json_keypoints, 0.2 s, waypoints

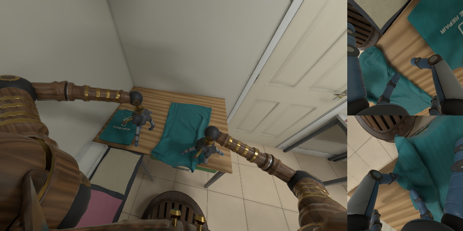R 478 -127 809, -1 -1 -100, 99 16 -1, 49, tips 0 -35 179, 146 0 157, 0 34 179, -140 0 163. L 551 310 925, -1 0 -100, 1 100 0, 50, tips 0 35 179, 146 0 158, 0 -35 179, -144 0 160. Base. Head 11 49. Camera 113 15 1626, 64 12 -76, 18 -98 0
{"right": {"points": [479.1, -126.6, 928.7, 444.4, -132.9, 808.9, 512.6, -121.8, 808.5], "thumb": [0.0, -34.8, 178.9], "index": [146.0, 0.0, 157.4], "middle": [0.3, 33.9, 178.6], "ring": [-140.0, 0.0, 162.9]}, "left": {"points": [551.3, 310.5, 1044.8, 550.9, 345.4, 924.8, 550.2, 275.5, 924.8], "thumb": [0.0, 34.5, 178.8], "index": [145.8, -0.1, 157.5], "middle": [-0.3, -35.0, 179.1], "ring": [-143.6, 0.0, 159.8]}, "base": [0.0, 0.0, 0.000], "head": [0.184, 0.855]}

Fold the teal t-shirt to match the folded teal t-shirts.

{"right": {"points": [479.1, -127.1, 924.2, 444.6, -133.5, 804.4, 512.6, -122.3, 804.0], "thumb": [0.0, -35.1, 178.5], "index": [146.2, 0.0, 157.1], "middle": [0.3, 34.3, 178.7], "ring": [-143.0, 0.0, 159.9]}, "left": {"points": [551.3, 310.4, 1044.7, 550.9, 345.8, 924.7, 550.1, 275.0, 924.7], "index": [145.7, -0.1, 157.5], "middle": [-0.8, -35.6, 178.4], "ring": [-146.9, 0.0, 156.6]}}
